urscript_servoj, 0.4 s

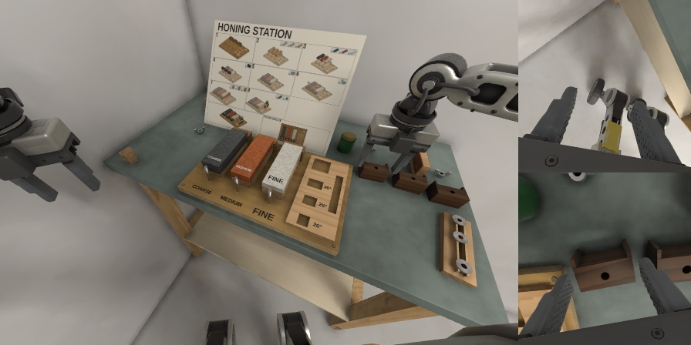R joints 93 68 -97 106 -90 86 -119, 419 -329 45, 1 0 -100, -38 -92 0, 71. L joints 124 74 -116 123 -79 91 -119, 350 309 112, 0 0 -100, 26 -97 0, 58. Torso joints 392. Base. Head -5 48. Camera 118 -7 383, 66 -6 -75, -9 -100 0
servoj([1.6309, 1.1856, -1.6845, 1.8535, -1.5705, 1.5059, -2.0831]) # right
rq_move(92) # right
servoj([2.1618, 1.2960, -2.0291, 2.1389, -1.3830, 1.5815, -2.0733]) # left
rq_move(121) # left
set_torso([0.392])
set_base([0.000, 0.000, 0.0000])
set_head([-0.0867, 0.8427])

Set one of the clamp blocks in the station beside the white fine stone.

servoj([1.5886, 1.1817, -1.6988, 1.8482, -1.5996, 1.4588, -2.0821]) # right
set_base([0.000, 0.000, -0.0001])
